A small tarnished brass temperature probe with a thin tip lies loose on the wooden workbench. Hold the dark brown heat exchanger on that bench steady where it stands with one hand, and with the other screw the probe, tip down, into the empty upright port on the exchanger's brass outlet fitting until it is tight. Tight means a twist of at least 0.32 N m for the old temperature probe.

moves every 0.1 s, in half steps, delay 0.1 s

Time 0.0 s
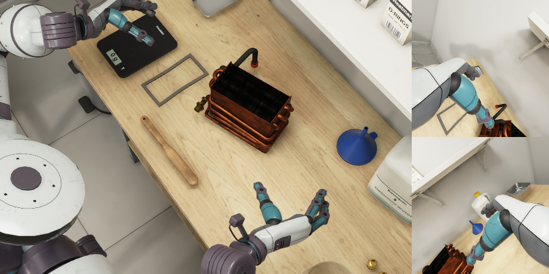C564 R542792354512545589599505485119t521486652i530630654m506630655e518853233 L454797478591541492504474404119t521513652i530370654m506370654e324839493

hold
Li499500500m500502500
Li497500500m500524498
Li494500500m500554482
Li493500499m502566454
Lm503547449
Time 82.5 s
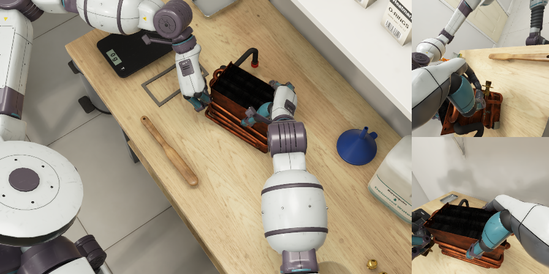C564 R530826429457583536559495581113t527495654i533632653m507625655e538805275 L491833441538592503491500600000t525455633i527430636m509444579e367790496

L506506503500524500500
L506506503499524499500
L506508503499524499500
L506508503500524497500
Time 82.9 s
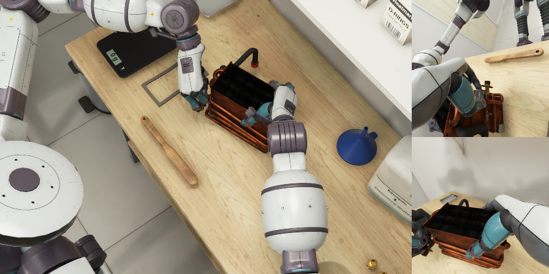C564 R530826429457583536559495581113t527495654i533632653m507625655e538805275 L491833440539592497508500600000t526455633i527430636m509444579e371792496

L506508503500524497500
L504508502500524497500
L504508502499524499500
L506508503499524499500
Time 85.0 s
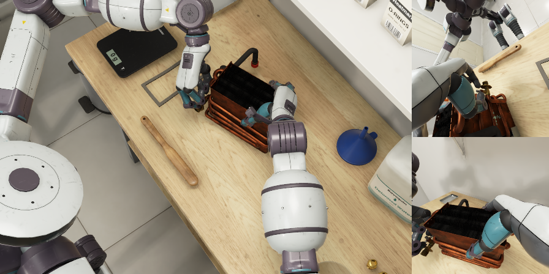C564 R530826429457583536559495581113t527495654i533632653m507625655e538805275 L491833440540590481543500590007t527461634i526423636m509445581e379796496

L507506505497486503500t499499500i500499499m500501506e484490501
L507506505497472503500i500503500m500501505e470490503
L506504503497466503500t499500500i500504500
L506506503496466504500m500500502
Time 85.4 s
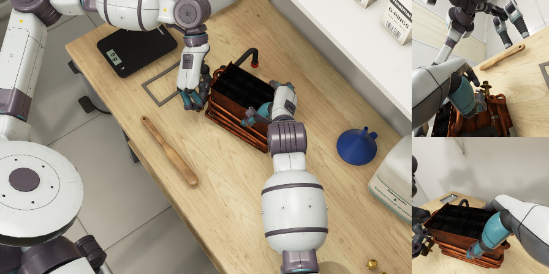C564 R530826429457583536559495581113t527495654i533632653m507625655e538805275 L491833440541590484534501594008t525461634i526419635m509446591e376795496

L507506505494466505500i500502500
L507506505494464503500
L507506505494464503500
L504506504494466503500
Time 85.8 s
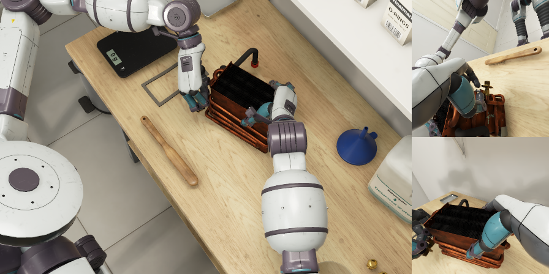C564 R530826429457583536559495581113t527495654i533632653m507625655e538805275 L491834440541591492509505600007t524461634i526422635m509446593e370794497

L507506505497466503500
L507504505499466501500
L506504503499466501500e472480496
L504506504499468501500
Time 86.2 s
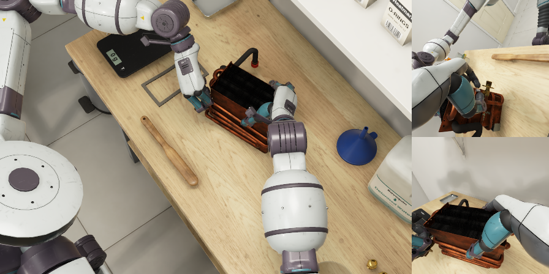C564 R530826429457583536559495581113t527495654i533632653m507625655e538805275 L492834440540592501483507598007t524461634i526422635m509446593e363793497

L506504503500480500500
hold
hold
hold
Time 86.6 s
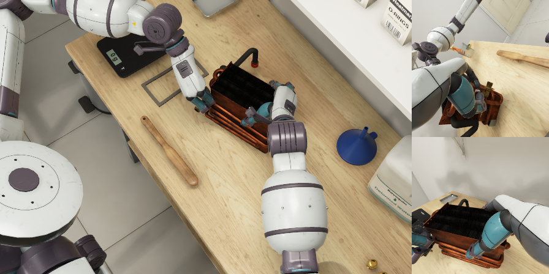C564 R530826429457583536559495581113t527495654i533632653m507625655e538805275 L491834441539592507468507595007t524461634i526422635m509446593e360790496

hold
L507506505499500501500t500499500i500502500
Lt500496500i501505500
hold
L507504505t500496500i501505500
